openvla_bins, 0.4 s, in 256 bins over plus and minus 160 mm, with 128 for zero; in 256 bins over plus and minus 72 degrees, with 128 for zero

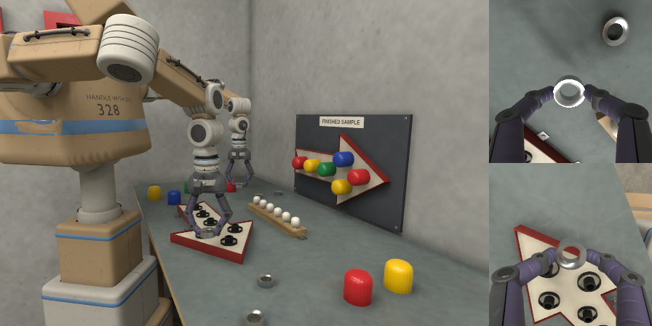R -88 162 726, 0 99 16, -99 -3 17, 29, tips 0 -22 145, 0 23 146. L -20 82 1213, 1 99 17, 98 2 -17, 30, tips 0 22 146, 0 -24 146. Base. Camera 351, 0 -99 -16

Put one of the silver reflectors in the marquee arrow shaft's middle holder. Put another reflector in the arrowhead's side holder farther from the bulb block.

111 125 187 128 128 128 29 128 128 128 128 128 128 90 141 51 128 128 128 31 128 128 128 128 128 128 128 128 128
